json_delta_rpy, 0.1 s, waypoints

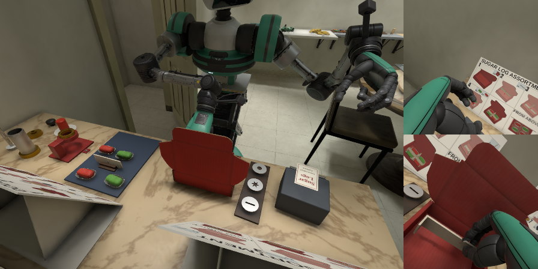R 570 88 89, 11 -1 -99, 99 0 11, 0, tips 15 39 124, 24 53 125, 7 53 125, -10 42 56, -22 42 51. L 516 429 312, 61 -50 -61, -64 -77 -1, 34, tips 15 -22 124, 24 -71 126, 6 -71 125, -10 -40 66, -21 -39 60. Base. Camera 994 242 512, -75 -27 -61, -34 94 0

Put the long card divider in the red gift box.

{"right": {"position": {"x": 4.3, "y": 2.7, "z": -29.1}, "rotation": {"roll": 0.0, "pitch": -0.3, "yaw": -0.2}, "thumb": {"thumb_x": 2.0, "thumb_y": 9.0, "thumb_z": -3.0}, "index": {"index_x": -1.5, "index_y": -4.2, "index_z": -1.4}, "middle": {"middle_x": -0.5, "middle_y": -4.6, "middle_z": -2.1}, "ring": {"ring_x": -0.1, "ring_y": 0.2, "ring_z": -0.1}, "little": {"little_x": 0.5, "little_y": -0.4, "little_z": 0.3}}, "left": {"position": {"x": -0.3, "y": -0.2, "z": 0.6}, "rotation": {"roll": 0.3, "pitch": 0.3, "yaw": 0.0}, "grip": 0.35, "thumb": {"thumb_x": 0.1, "thumb_y": 0.2, "thumb_z": 0.0}, "index": {"index_x": 0.5, "index_y": 0.5, "index_z": 0.0}, "middle": {"middle_x": 0.0, "middle_y": -0.2, "middle_z": 0.1}, "ring": {"ring_x": -0.1, "ring_y": -0.1, "ring_z": -1.7}, "little": {"little_x": 0.4, "little_y": 0.0, "little_z": -0.7}}, "base": {"forward": -0.6, "left": -0.5, "turn_left": 0.0}}
